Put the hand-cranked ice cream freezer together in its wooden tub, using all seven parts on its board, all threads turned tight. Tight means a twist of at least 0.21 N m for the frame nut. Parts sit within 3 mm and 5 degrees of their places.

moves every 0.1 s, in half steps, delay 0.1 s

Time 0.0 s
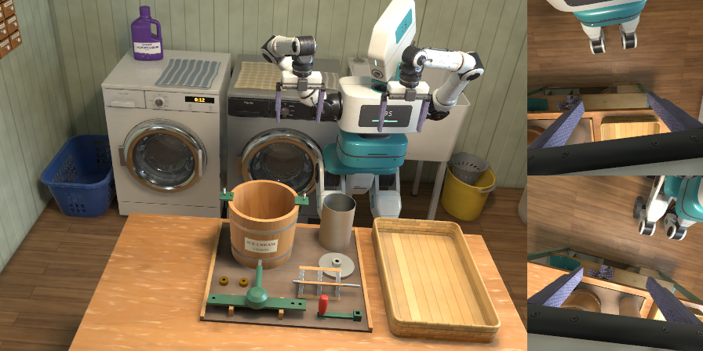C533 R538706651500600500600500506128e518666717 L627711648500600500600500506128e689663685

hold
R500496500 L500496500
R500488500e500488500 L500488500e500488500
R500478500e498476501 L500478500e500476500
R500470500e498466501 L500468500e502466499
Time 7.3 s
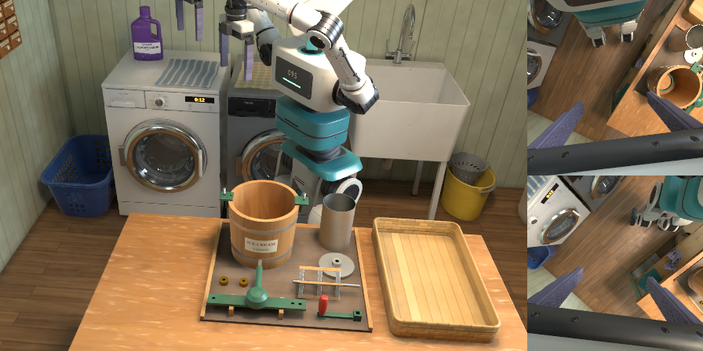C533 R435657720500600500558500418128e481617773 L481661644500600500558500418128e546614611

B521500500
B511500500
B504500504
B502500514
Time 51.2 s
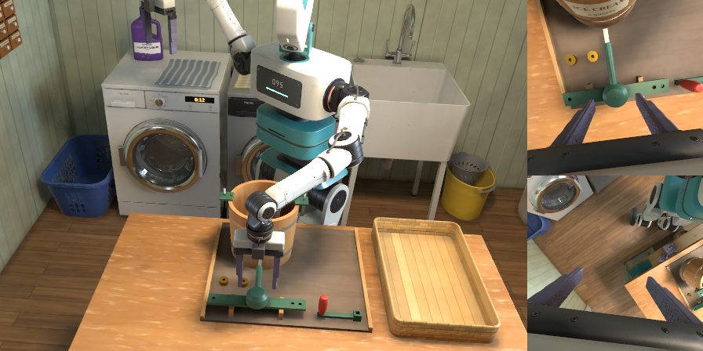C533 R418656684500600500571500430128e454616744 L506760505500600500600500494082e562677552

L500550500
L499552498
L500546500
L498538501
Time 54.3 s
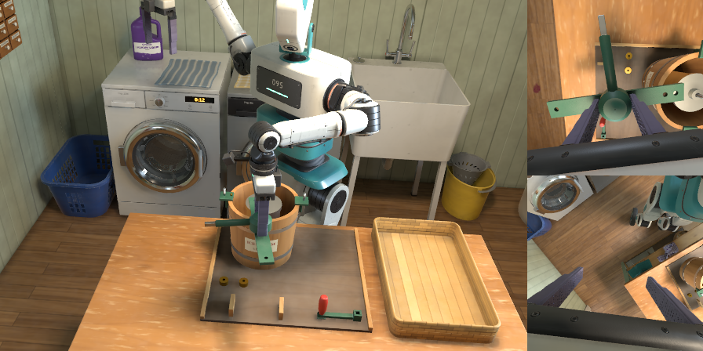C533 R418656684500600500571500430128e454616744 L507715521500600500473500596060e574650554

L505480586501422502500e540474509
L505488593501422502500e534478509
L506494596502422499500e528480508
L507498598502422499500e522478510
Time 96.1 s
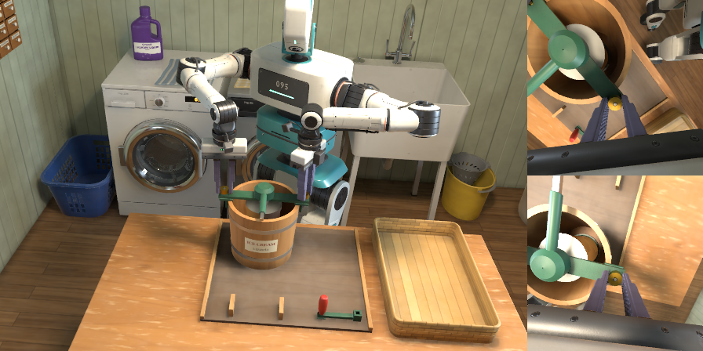C533 R479728574500600500401500517027e448661642 L540728570500600500572500570027e615657563

R500498498500606500500 L498498500500606500500e500506498
R500498498498606500500 L498498500502608500500
R500498498498608502500 L498498500500608500500e500500500
R500498498500608500500 L498498500500606500500
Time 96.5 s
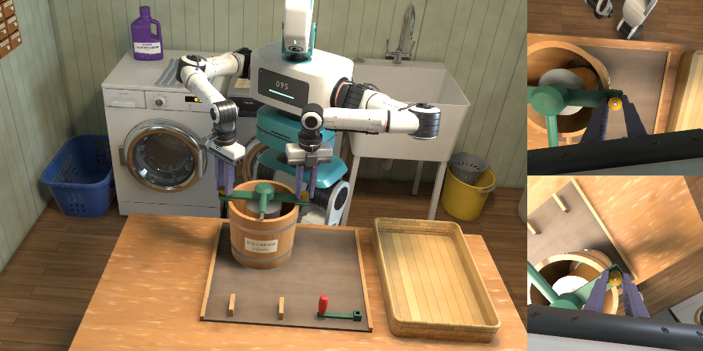C533 R479728573500600500445500584027e449659642 L540728570500600500600500495027e615658563

R500498498500606500500e506484501 L498498500500606500500
R498498498500606500500 L498498500500606500500
R498498498500606500500 L500498500500608500500
R498498498500606500500 L500498500500608500500e502504500
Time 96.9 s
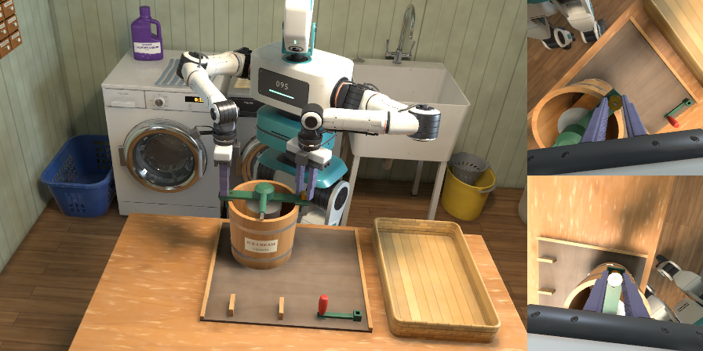C533 R479729573500600500524500597027e450656642 L540728570500600500564500423027e615660562

R498498500500600500500 L500498500500598500500
R498496500500562500500 L500498500500560500500
R500496500500522502500 L500498500500520500500
L500498498500504500500
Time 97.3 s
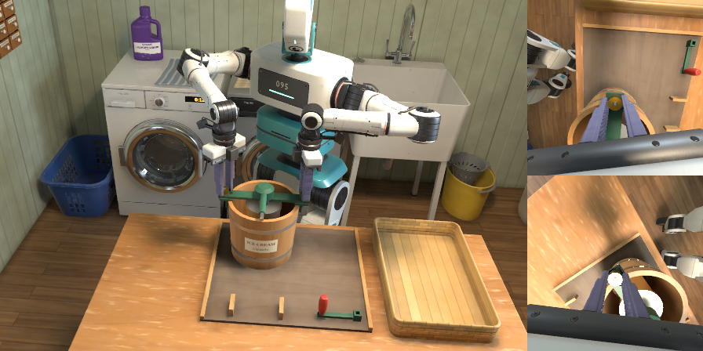C533 R479729573500600500573500568027e450654642 L540728570500600500512500401027e615661562

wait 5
R500494500
hold
hold
R500492500500500500510 L500498500500498500510
R500492500500500500509 L500498500500498500509
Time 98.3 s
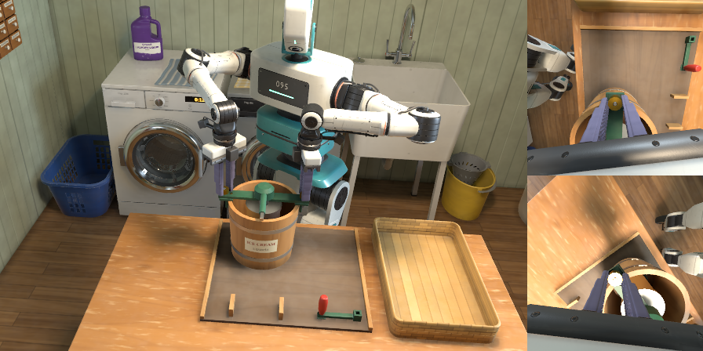C533 R479729573500600500574500567027e451654642 L540728570500600500511500401027e615661562

hold
hold
hold
hold
hold
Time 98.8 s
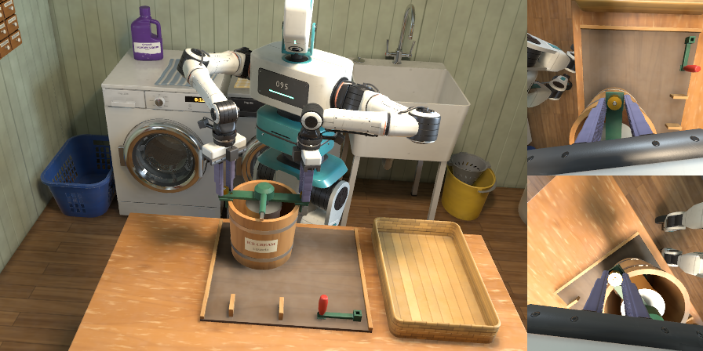C533 R479729573500600500574500567027e451654642 L540728570500600500512500401037e615661562

hold
hold
R500506502
R500504502500474500500 L500500498500476500500
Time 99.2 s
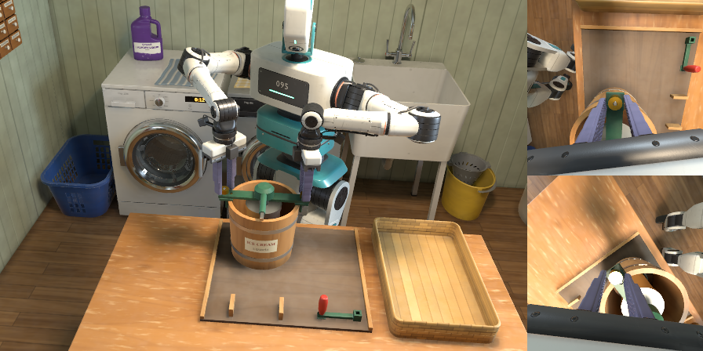C533 R479727573500600500574500567036e451653642 L540728570500600500512500401036e615661562

R500502502500430500500 L500500500500432500500
R500500500500402500500 L500500500500404500500e498490502
R498500500500396500500 L500500500500396500500
R498500500500394500500 L500500500500392500500
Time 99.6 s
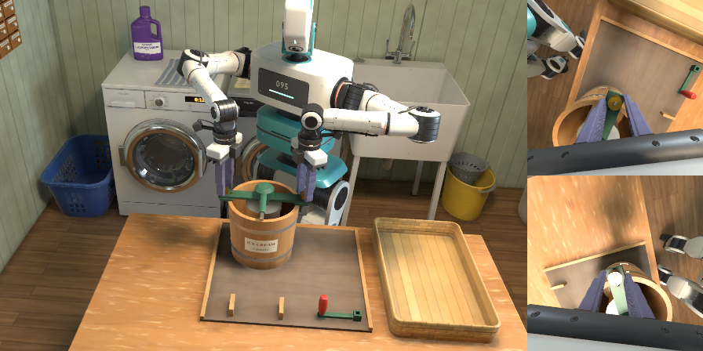C533 R479727573500600500527500596036e449656642 L540728570500600500561500421036e615660562

R500502500500394500500 L500500500500392500500
R500500500500394500500 L500500500500394500500e500490502
R500500500500394500500 L500500500500394500500
R500500500500394500500 L500498500500394500500
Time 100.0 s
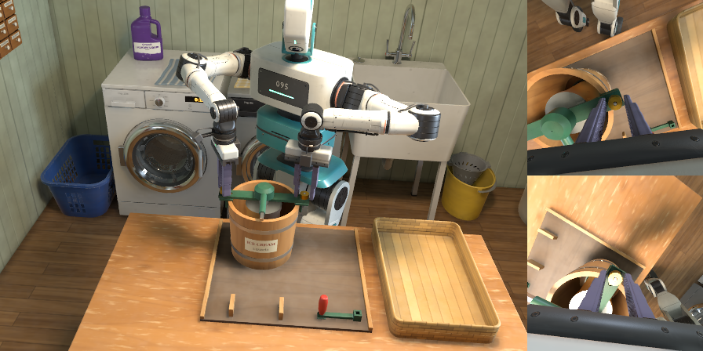C533 R479728573500600500448500586036e449658642 L540728570500600500600500492036e615658563

R500500500500392500500 L500500500500394500500e498492502
R500500500500392500500 L500500500500394500500
R500500500500394500500 L500500500500392502500
R500500500500394500500 L500500500500392502500e503492504
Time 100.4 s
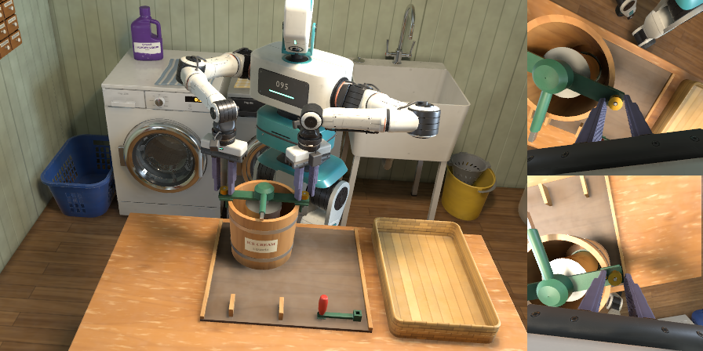C533 R479728573500600500402500520036e448661642 L540728570500600500574500567036e615657563

R500500500500394500500 L500500500500394500500
R500500500500394500500 L500500500500394500500
R500500500500394500500 L500500500500394500500e499488504
R500500500500392500500 L500498500500394500500
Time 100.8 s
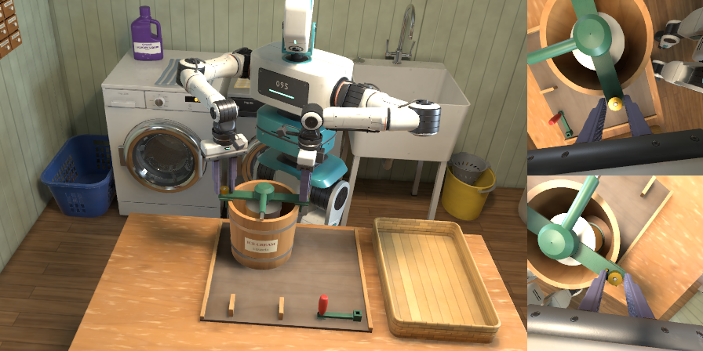C533 R479728573500600500418500442036e448663641 L540728570500600500501500600036e615655564

R500500500500392500500 L500498500500394500500
R500500500500394500500 L500500500500394500500
R500500500500394500500 L500500500500392500500
R500500500500394500500 L500500500500392500500e497484505
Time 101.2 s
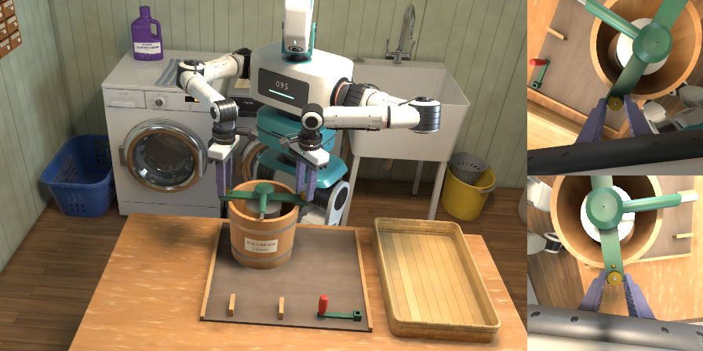C533 R479728573500600500487500401036e448664641 L540728570500600500427500569036e615654564

R500500500500394500500 L500500500500394500500
R500500500500394500500 L500500500500394500500
R500500500500394500500 L500502502500394500500
R500500500500392500500 L500500500500394498500e496488503
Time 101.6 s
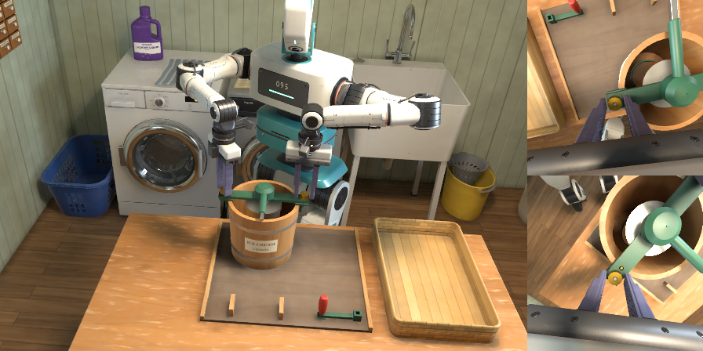C533 R479728573500600500564500423036e447665641 L540728570500600500400500493036e615652565

R500500500500392500500 L500500500500394500500
R500500500500394500500 L500500500500394500500
R502500500500394502500 L500500500500394500500e496488503
R500500500500418502500 L500498498500418500500
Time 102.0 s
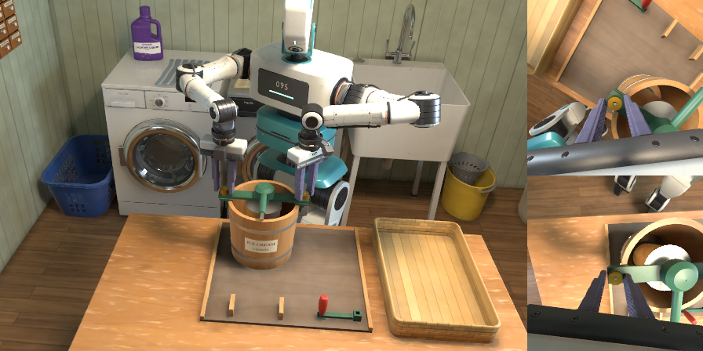C533 R479728573500600500600500495036e447666641 L540728570500600500437500423036e614649565

R500500500500462500500 L500500500500460500500
hold
R500500500500500500500
hold
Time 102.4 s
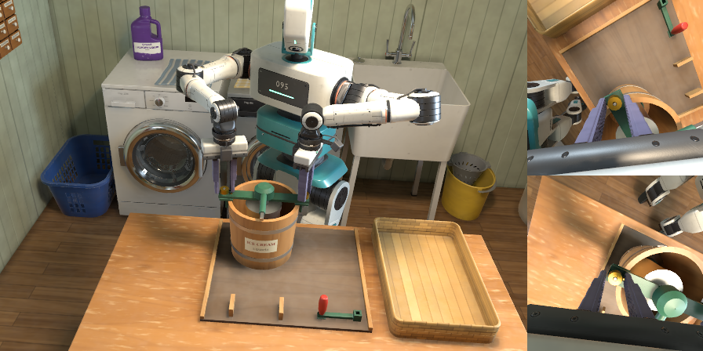C533 R479728573500600500598500522036e447667641 L540728570500600500461500408036e614649566

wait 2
R500502500
hold
R500502500
hold
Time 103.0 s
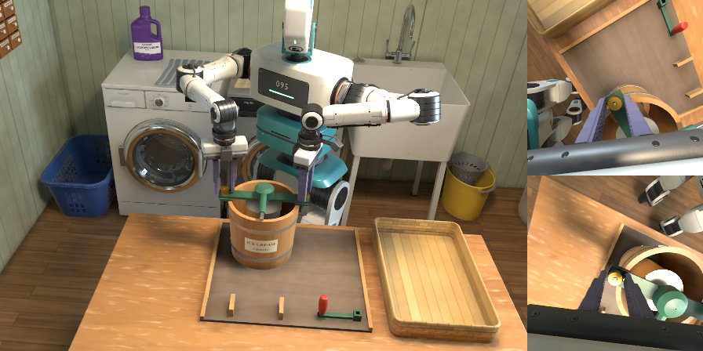C533 R479728573500600500598500522036e447667641 L540728570500600500460500408036e614649566

hold
R500500500500500500464 L500500500500500500464
hold
hold
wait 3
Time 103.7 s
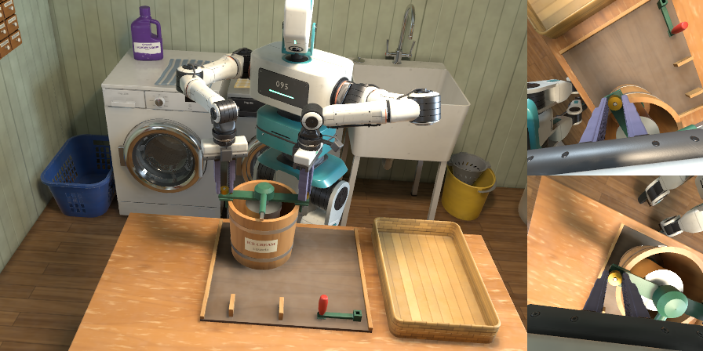C533 R479728573500600500598500522027e447667641 L540728570500600500460500408027e614649566

R500500500500508500500 L500500498500508500500
R500500500500546500500 L500500498500546500500
R500500500500586500500 L500500498500586500500e500504498
R500500500500602500500 L500500498500604500500
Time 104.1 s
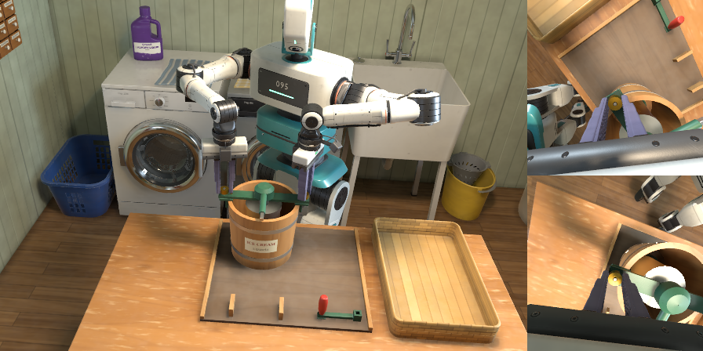C533 R479728573500600500600500497027e447666641 L540728570500600500439500421027e614650565

R500500500500606500500 L500500498500606500500
R500500500500606500500 L500500498500606500500
R500500500500606500500 L500500498500608500500e500506498
R500500500500608500500e502490500 L500500498500608500500
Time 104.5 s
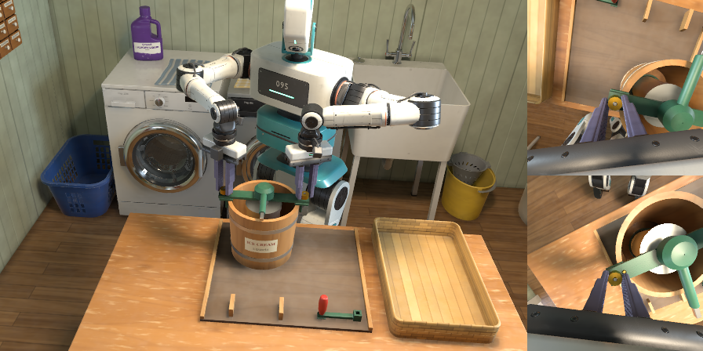C533 R479728573500600500567500426027e448666641 L540728570500600500401500490027e614652564

R500500500500608500500 L498500498500608500500
R500500500500606500500 L498500498500608500500
R500500500500606500500 L498500498500606500500e502506498
R500500500500606500500 L498500498500606500500
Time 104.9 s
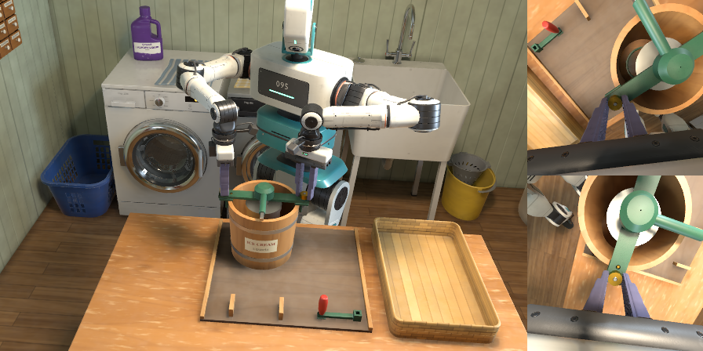C533 R479728573500600500491500400027e448664641 L540728570501600500425500566027e614654564

R500500500500606500500 L498500498500608502500
R500500498500608500500 L498498498500608502500e504506499
R500500498500608500500 L498498498500608500500
R500500498500606500500 L498498498500608500500
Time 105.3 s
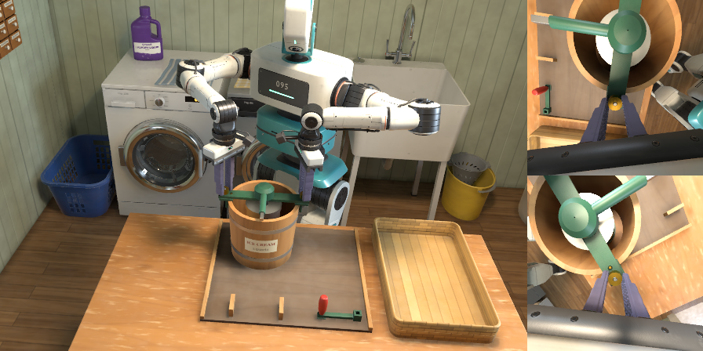C533 R479728573500600500420500439027e448663641 L540728570501600500498500600027e614655563

R500500498500606500500 L498498500500606502500
R500500498500606500500 L498498500500606502500e500506500
R500500498498608500500e502484502 L498498500500606500500
R500500498498608500500 L498498500500606500500
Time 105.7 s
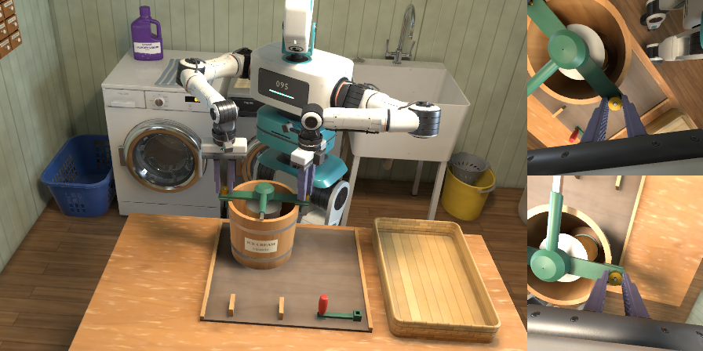C533 R479728573500600501401500517027e448661642 L540728570500600500572500570027e615657563

R500500498500606500500 L498498500502608500500e502506498
R500500498500606500500 L498498500502608500500
R500500498500606502500 L498498500500606500500e500506498
R500500498500608502500 L498498500500606500500
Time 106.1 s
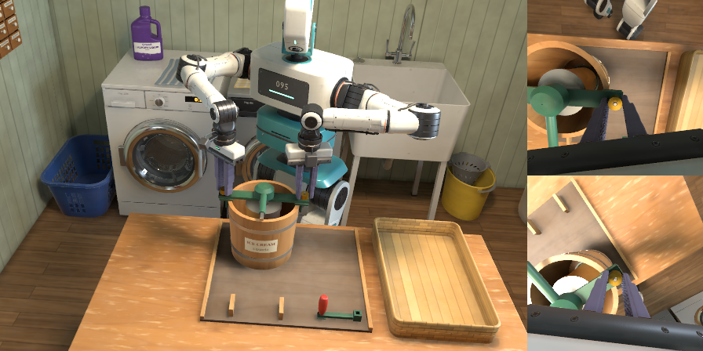C533 R479728573500600500445500584027e449658642 L540728570500600500600500495027e615659563

R500500498500608500500 L498498500500608500500e502500500
R500500500500606500500 L500498500500608500500
R500500500500606500500 L500498500500606500500
R500500500500606500500 L500498500500606500500
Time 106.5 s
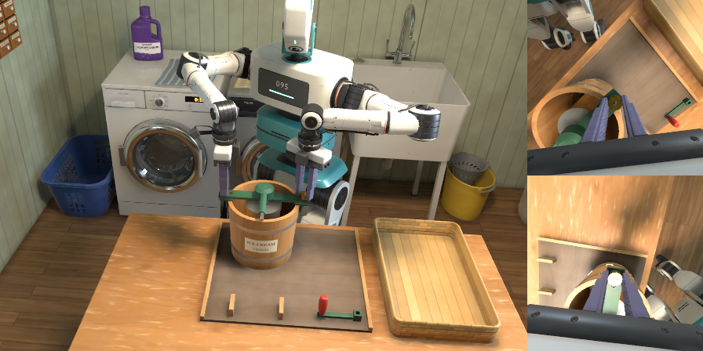C533 R479728573500600500524500597027e449656642 L540728570500600500564500423027e615660562

R500500500500600502500 L500498500500600500500e498502500
R500500500500562502500 L500498500500562500500
R500500500500520500500
hold
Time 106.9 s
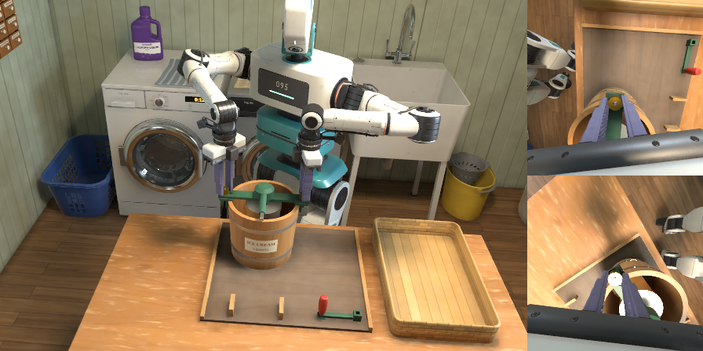C533 R479728573500600500573500568027e450654642 L540728570500600500512500401027e615661562

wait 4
L500496498
hold
hold
R500500500500500500510 L500496498500500500510
R500500500500500500509 L500496498500500500509
hold
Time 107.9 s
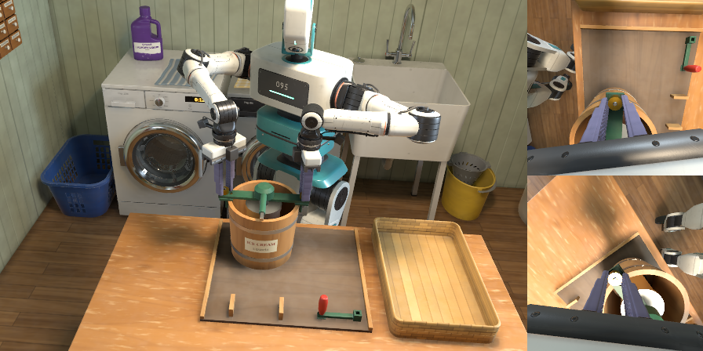C533 R479728573500600500573500568027e450654642 L540728570500600500512500401027e615661562

hold
R500502500500476500500 L500502502500476500500
R500500500500432500500 L500502502500432500500
R500500500500402500500 L500500500502404500500e496494501
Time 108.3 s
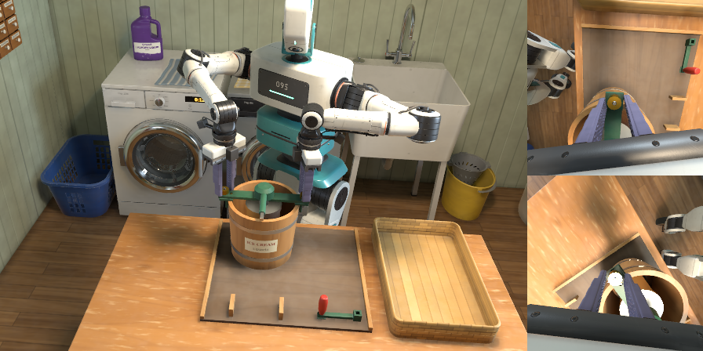C533 R479729573500600500562500578036e450655642 L540728570500600500527500404036e615661562

R500500500500394500500 L500500500502396500500
R500500500500394500500 L500500500500394500500
R500500500500394500500 L500500500500392500500e498490502
R500500500500394500500 L500500500500392500500
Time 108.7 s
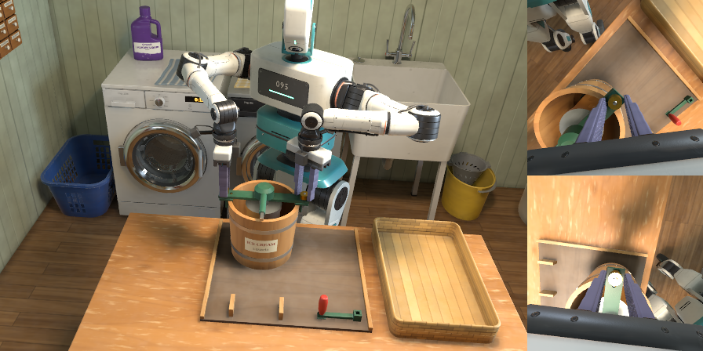C533 R479728573500600500487500599036e449658642 L540728570500600500588500452036e615659563

R500500500500394500500 L500500500500394500500
R498500500500394500500 L500500500500394500500e498492502
R498500500500394500500 L500500500500394500500
R500500500500394500500 L500500500500394500500
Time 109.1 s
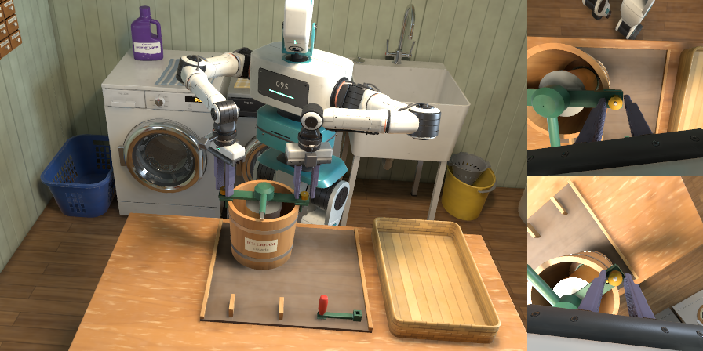C533 R479728573500600500418500558036e448660642 L540728569500600500595500532036e615658563

R502500500500392500500 L500500500500392500500e500492502
R500500500500392500500 L500500500500392500500
R500500500500394500500 L500498500500394500500
R500500500500394500500 L500500500500394500500e503488504
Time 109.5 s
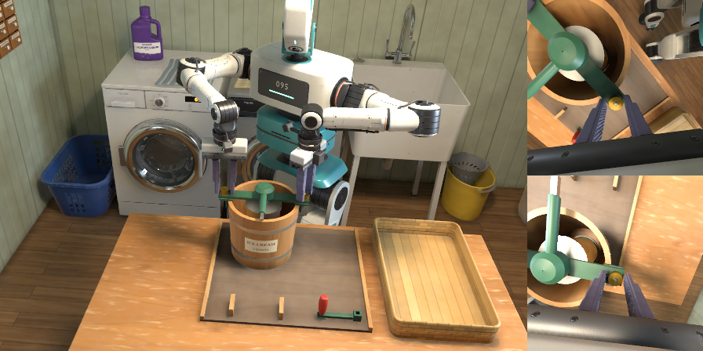C533 R479728573500600500402500479036e448662642 L540728570500600500541500591036e614656563

R500500500500394500500 L500500500500394500500
R500500500502394500500 L500500502500394500500
R500500498502394500500 L500500500500394500500
R500500500500394500500 L500500500500394500500e501488504
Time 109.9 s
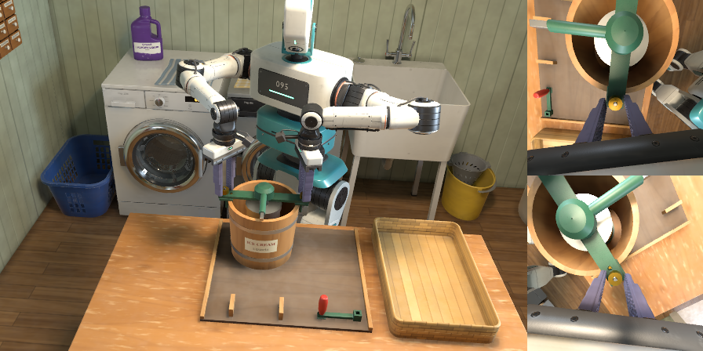C533 R479728573500600500449500414036e448664641 L540728570500600500461500592036e615655564

R500500500500392500500 L500500500498392500500
R500500500500392500500 L500500500498392500500
R500500500500394500500 L500500500500394500500
R500500500500394500500 L500500500500394500500e498488502
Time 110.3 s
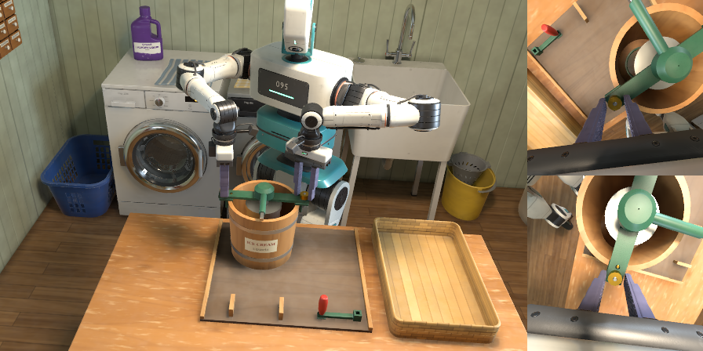C533 R479728573500600500528500404036e447665641 L540728570500600500406500534036e615653564

R500500500500394500500 L500500500500394500500
R500500500500394500500 L500500500500394500500
R500500500502394500500 L500500500500394500500e499488504
R500500500500394500500 L500500500500394500500
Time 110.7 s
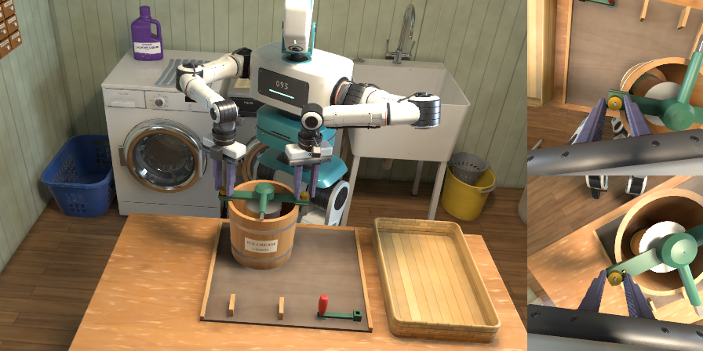C533 R479728573500600500589500455036e447666641 L540728570500600500411500454036e614650565

R500500500500392500500 L500498500500392500500
R500500500500418500500 L500500500500418500500
R502500500500462500500 L500500500500462500500
R500500500 L500500500
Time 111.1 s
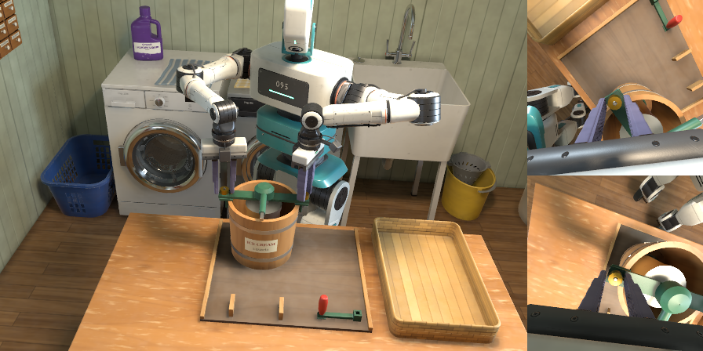C533 R479728573500600500598500520036e447667641 L540728570500600500459500409036e614649565

hold
hold
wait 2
L500502500
hold
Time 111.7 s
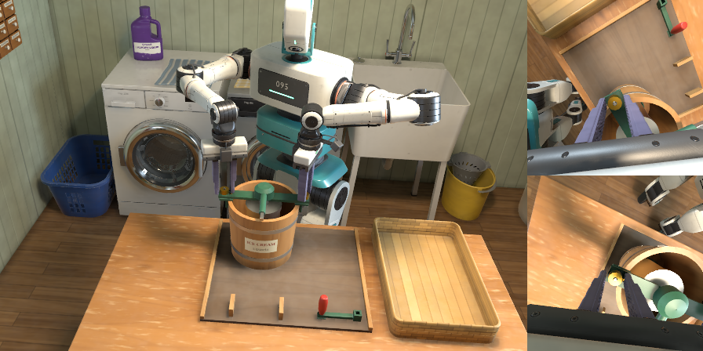C533 R479728573500600500598500522036e447667641 L540728570500600500460500408036e614649565

hold
hold
R500500500500500500464 L500500500500500500464
hold
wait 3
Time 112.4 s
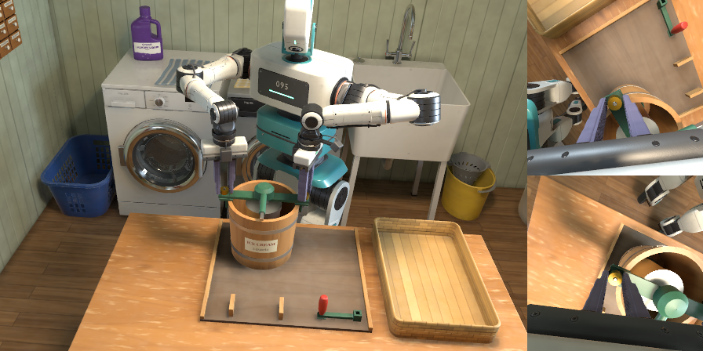C533 R479728573500600500598500522027e447667641 L540728570500600500460500408027e614649565

hold
R500500500500524500500 L500500498500524500500e500496502
R500500500500568500500 L500500498500568500500
R500500500500596502500 L500500498500598500500
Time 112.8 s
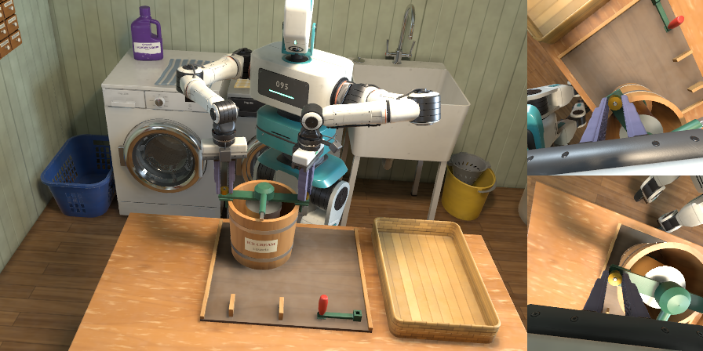C533 R479728573500600500600500497027e447667641 L540728570500600500439500421027e614649565

R500500500500604502500 L500500498500606500500
R500500500500606500500 L500500498500606500500e500506498
R500500500500608500500 L500500498500608500500
R500500500500608500500e500488502 L498500498500608500500
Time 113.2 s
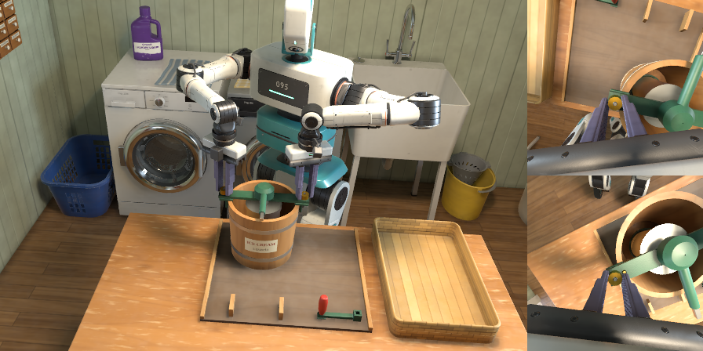C533 R479728573500600500566500425027e448666641 L540728570500600500401500490027e614652565

R500500500500606500500 L498500498500608500500
R500500500500606500500 L498500498500608500500e502504498
R500500500500606500500 L498500498500608500500
R500500500500608500500 L498500498500608500500
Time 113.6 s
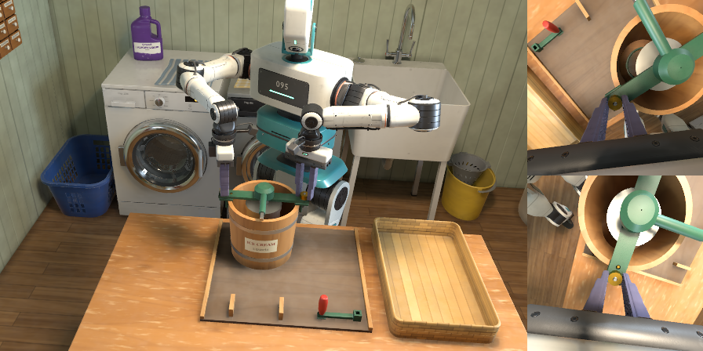C533 R479728573500600500491500400027e448664641 L540728570500600500425500566027e614653564

R500500500500608500500 L498500498500608500500
R500500500500606500500 L498500498500608500500e502506498
R500500498500606500500 L498500498500608502500
R500500498500606500500 L498500498500608502500
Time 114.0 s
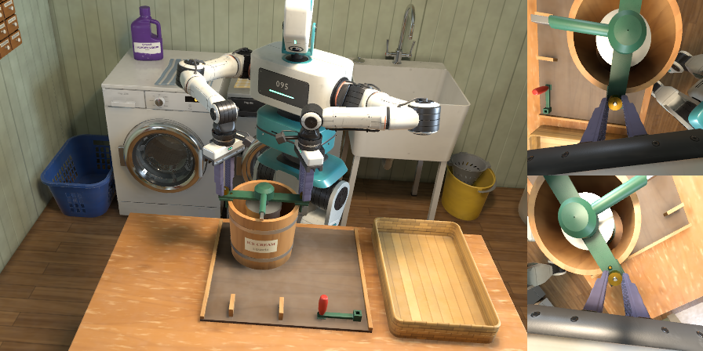C533 R479729573500600500421500439027e448663642 L540728570500600500497500600027e615656563

R500500498500608500500 L498500498500608500500e500506498
R500500498500608500500 L498500500500608500500
R500500498500606500500 L498500500500608500500e502502500
R500500498500606500500 L498500500502608500500
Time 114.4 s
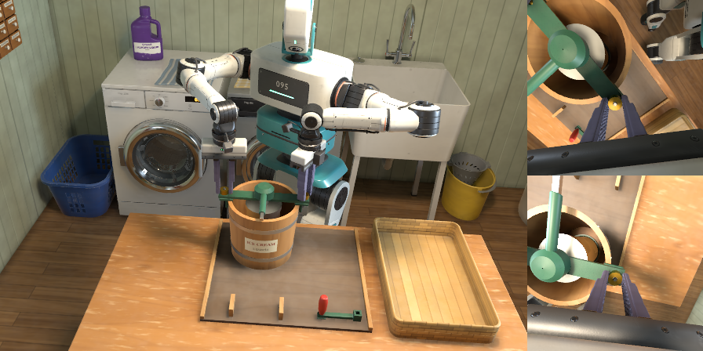C533 R479729573500600500401500517027e448661642 L540728570500600499572500570027e615657563

R500500498500606500500 L498500500502608500500
R500500498500608500500 L498500500500606500500
R500500498500608502500 L498500500500606500500e500506498
R500500498500606502500 L498500500502608500500
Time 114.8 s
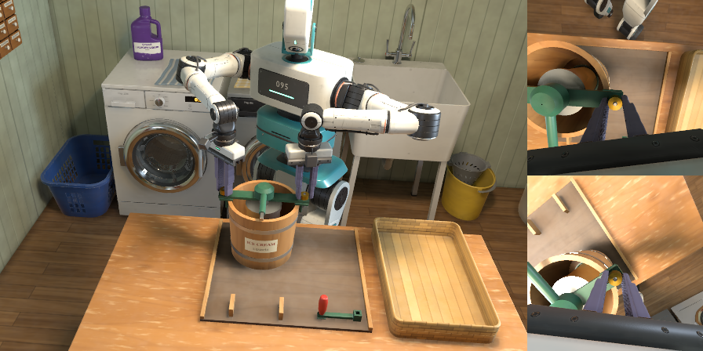C533 R479729573500600500446500584027e449659642 L540728570500600499600500495027e615659563

R500500498500606500500 L498500500502608500500e502500500
R500500498500606500500 L498500500500606500500
R500500500500608500500 L498500500500606500500
R500500500500608500500 L500500500500606500500
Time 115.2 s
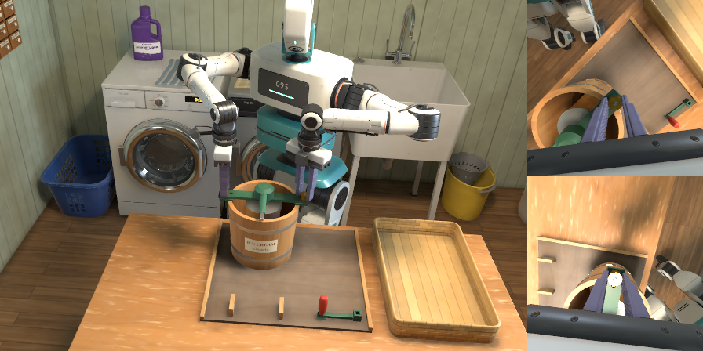C533 R479729573500600500524500597027e449657642 L540728570500600500564500423027e615660562

R500500500500606500500e506482501 L500500500500608500500e502504500
R500500500500582500500 L500500500500582500500
R500500500500538500500 L500500498500538500500
hold
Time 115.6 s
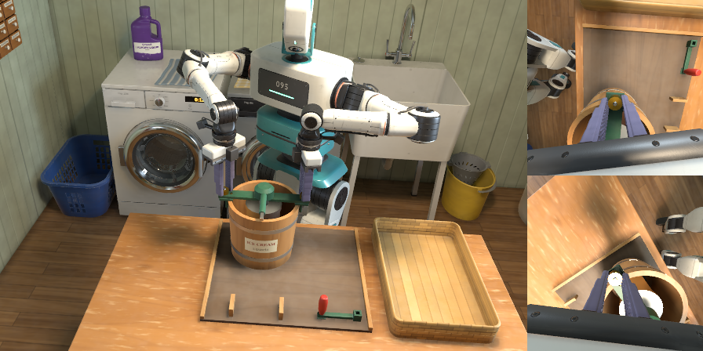C533 R479729573500600500573500568027e450655642 L540729570500600500512500401027e615661562

hold
R500500500500500500510 L500500500500500500510
R500500500500500500509 L500500500500500500509
hold
hold
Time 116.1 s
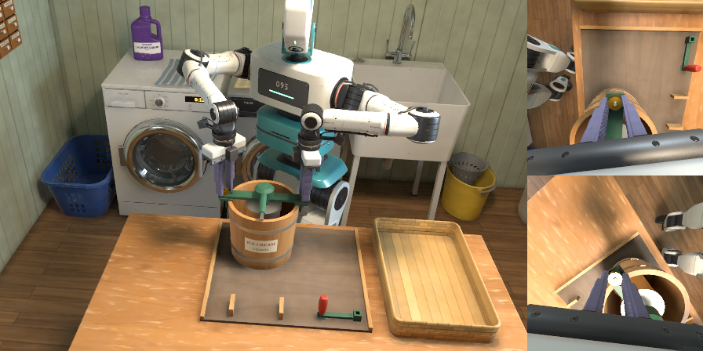C533 R479729573500600500574500568037e450655642 L540729570500600500511500401027e615661562

hold
hold
R500500500500494500500 L500500500500492500500
R500500500500458500500 L500500500500454500500
